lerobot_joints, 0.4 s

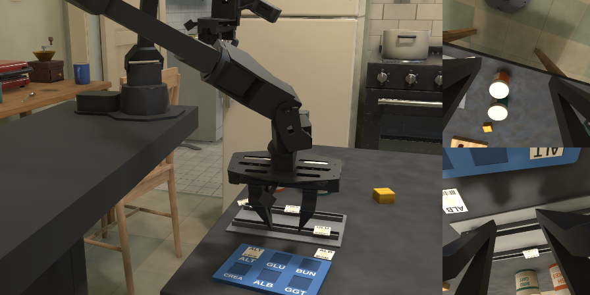R joints 32 40 79 22 50 -67, 492 -134 37, 3 35 -93, -100 7 -1, 39. L joints 51 20 74 2 88 47, 335 116 218, -5 1 -100, 7 100 1, 66. Camera 532 -812 338, -19 94 -27, 98 20 0
{"right_j1.pos": 31.8, "right_j2.pos": 39.8, "right_j3.pos": 79.0, "right_j4.pos": 21.6, "right_j5.pos": 50.3, "right_j6.pos": -66.8, "right_grip.pos": 59, "left_j1.pos": 51.3, "left_j2.pos": 19.6, "left_j3.pos": 74.4, "left_j4.pos": 1.7, "left_j5.pos": 88.2, "left_j6.pos": 46.9, "left_grip.pos": 100}

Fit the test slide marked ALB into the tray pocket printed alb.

{"right_j1.pos": 30.1, "right_j2.pos": 49.1, "right_j3.pos": 61.3, "right_j4.pos": 12.7, "right_j5.pos": 60.1, "right_j6.pos": -52.5, "right_grip.pos": 55, "left_j1.pos": 51.3, "left_j2.pos": 19.6, "left_j3.pos": 74.5, "left_j4.pos": 1.7, "left_j5.pos": 88.2, "left_j6.pos": 46.8, "left_grip.pos": 100}
